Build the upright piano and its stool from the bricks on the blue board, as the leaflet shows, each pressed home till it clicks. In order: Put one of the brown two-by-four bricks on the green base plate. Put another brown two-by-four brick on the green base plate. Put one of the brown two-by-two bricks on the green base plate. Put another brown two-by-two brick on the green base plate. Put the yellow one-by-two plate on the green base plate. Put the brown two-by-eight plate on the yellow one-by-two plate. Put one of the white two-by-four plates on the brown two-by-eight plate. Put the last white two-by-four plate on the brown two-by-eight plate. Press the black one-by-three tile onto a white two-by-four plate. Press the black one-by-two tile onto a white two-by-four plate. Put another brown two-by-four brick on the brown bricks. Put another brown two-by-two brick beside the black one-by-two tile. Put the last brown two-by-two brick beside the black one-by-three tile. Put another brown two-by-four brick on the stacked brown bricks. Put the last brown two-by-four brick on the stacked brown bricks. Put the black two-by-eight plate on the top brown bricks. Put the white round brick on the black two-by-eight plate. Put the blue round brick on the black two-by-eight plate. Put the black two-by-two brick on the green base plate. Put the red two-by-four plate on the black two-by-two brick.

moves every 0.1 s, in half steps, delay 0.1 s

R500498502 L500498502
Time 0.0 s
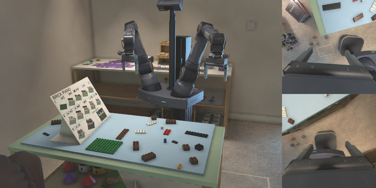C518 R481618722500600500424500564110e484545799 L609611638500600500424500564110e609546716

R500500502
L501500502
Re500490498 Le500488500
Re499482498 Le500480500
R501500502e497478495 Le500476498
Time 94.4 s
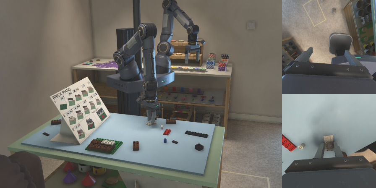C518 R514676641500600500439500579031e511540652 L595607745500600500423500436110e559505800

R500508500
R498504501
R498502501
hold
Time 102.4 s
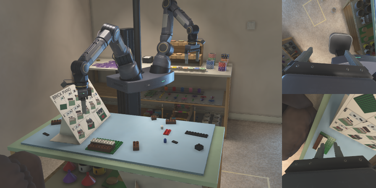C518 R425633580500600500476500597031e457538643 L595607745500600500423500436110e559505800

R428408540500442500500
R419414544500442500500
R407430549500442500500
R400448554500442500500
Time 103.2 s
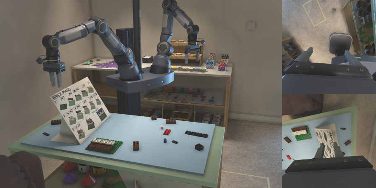C518 R384604601500600500408500538031e438531656 L595607745500600500423500436110e559505800

R414570547500442500500
R428588540500440502500
R445604532500440502500
R459612523500442502500
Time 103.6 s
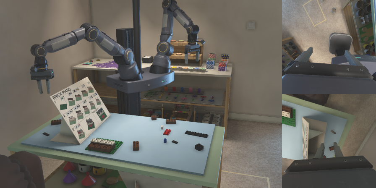C518 R365618611500600500400500495031e425540657 L595607745500600500423500436110e559505800

R469620517500440500500
R478620513500440500500
R488618507498444501500
R495618505498444501500
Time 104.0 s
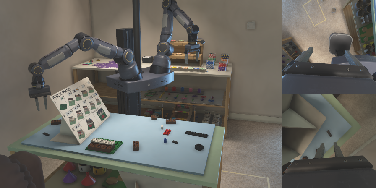C518 R358644614501600501412501453031e416554656 L595607745500600500423500436110e559505800

R499602504500452502500
R501588502500460500500
R502560500500478500500
R500540502
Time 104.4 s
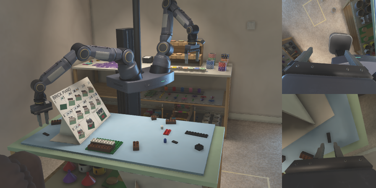C518 R357667615500600500434500424031e411568655 L595607745500600500423500436110e559505800

R500518502
R501504502
hold
hold
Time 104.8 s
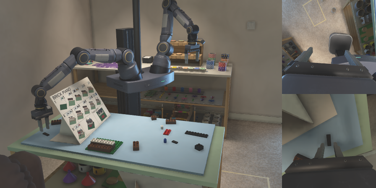C518 R357673615500600501437501423031e411573654 L595607745500600500423500436110e559505800

hold
hold
R500498500498498500500
hold
hold
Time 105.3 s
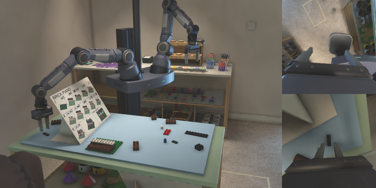C518 R357673615500600500437500422031e411573654 L595607745500600500423500436110e559505800

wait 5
R506498499
R509498496
R507496496
hold
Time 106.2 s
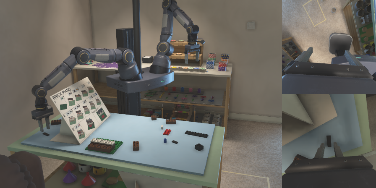C518 R358673614500600500437500422031e411572654 L595607745500600500423500436110e559505800

hold
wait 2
R501500502500502502500
hold
hold
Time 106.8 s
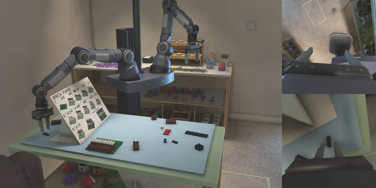C518 R358673614500600500437500423031e411572654 L595607745500600500423500436110e559505800

R500496500
hold
hold
hold
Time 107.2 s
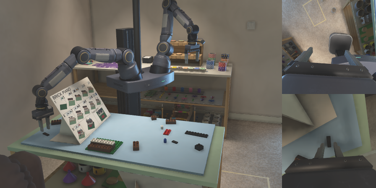C518 R358673614500600500436499423031e411572654 L595607745500600500423500436110e559505800

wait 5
R501512502
R501524502
R500528502
R500522502
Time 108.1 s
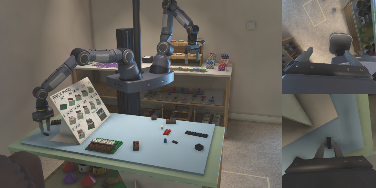C518 R358675614500600500436500423031e411574654 L595607745500600500423500436110e559505800

R500516502500500500500
R501510502
hold
hold
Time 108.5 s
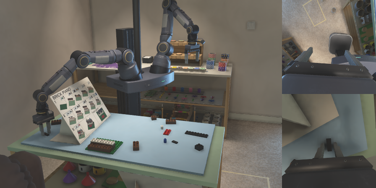C518 R358680614500600500436500423031e410578654 L595607745500600500423500436110e559505800

R500496500500500500476
hold
hold
hold
hold
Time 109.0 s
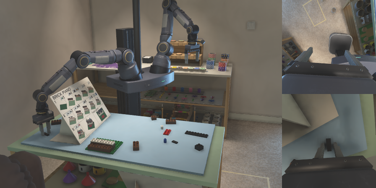C518 R358680614500600500436500423024e410578654 L595607745500600500423500436110e559505800

hold
hold
hold
R501472502500498500500
R501442502
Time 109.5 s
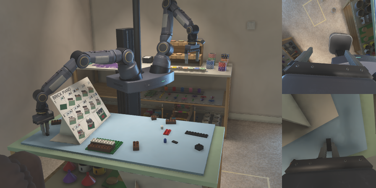C518 R358679614500600500437500423015e410578654 L595607745500600500423500436110e559505800

R502406500500496500500
R504384501500494500500
R504372499500494500500
R509370498500494498500e527424509
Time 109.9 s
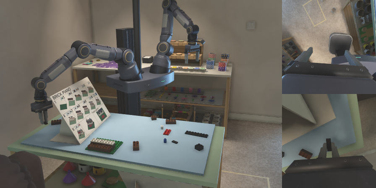C518 R358658614499600500439499421015e413563655 L595607745500600500423500436110e559505800

R516372494500494498500e531430508
R523372489500492500500e532432512
R532378485502492500500
R542382481502494500500
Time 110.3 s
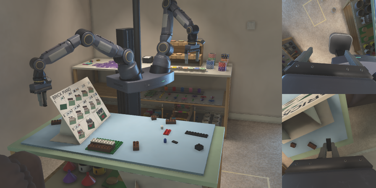C518 R362631612500600500444499417015e419547658 L595607745500600500423500436110e560505800

R557388471500494500500
R573400464500494498500
R589420456500494498500
R599444448500494500500
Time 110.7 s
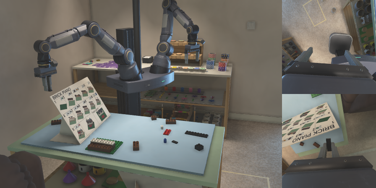C518 R375608605500600500447500415015e428535660 L595607745500600500423500436110e559505800

R609472444500492500500
R611498443500492500500
R606526446500494500500
R601548449500494498500
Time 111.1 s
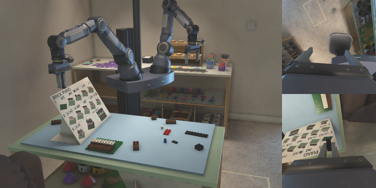C518 R399604592499600500452500412015e438529658 L595607745500600500423500436110e559505800

R590568454498494500500
R583582457498494500500
R575594463500494500500
R568602465500492500500
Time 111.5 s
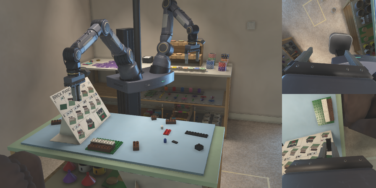C518 R418620582500600500456500410015e444533652 L595607745500600500423500436110e559505800

R563604468498492500500
R563604468498494500500
R559604471498494500500
R552602474498494500500
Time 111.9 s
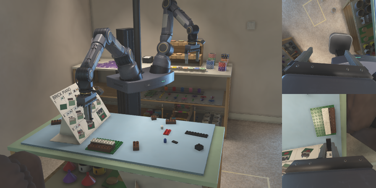C518 R432644574500600500461500408015e448544642 L595607745500600500423500436110e559505800

R540594481498494500500
R530582487500496500500
R516562494
R506540499
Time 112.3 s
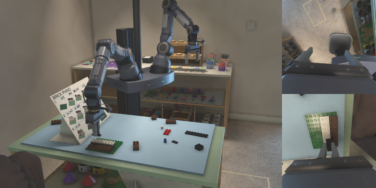C518 R440664570500600501464501407015e452559634 L595607745500600500423500436110e559505800

R500518502
R500504502
hold
hold
hold
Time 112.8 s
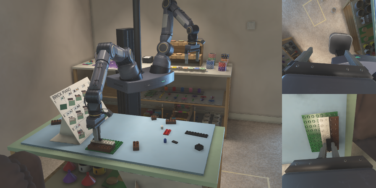C518 R441668570500600500464500407015e452563632 L595607745500600500423500436110e559505800

R500496502498498500500
hold
hold
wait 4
R501502504
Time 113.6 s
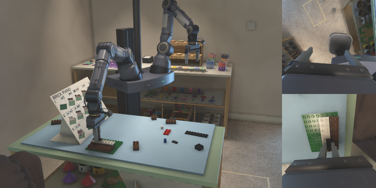C518 R441667570500600500465500406015e452563633 L595607745500600500423500436110e559505800

R501508504500502500500
R501508504
R501504502
hold
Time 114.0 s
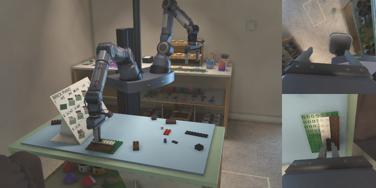C518 R441669570500600500464500407015e452563632 L595607745500600500423500436110e559505800

hold
hold
R500502502
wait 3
R500502500
hold
hold
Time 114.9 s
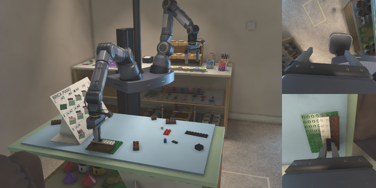C518 R441669570500600500464500407015e452564632 L595607745500600500423500436110e559505800

hold
R500504502
R500510502
R500514502
R500514502
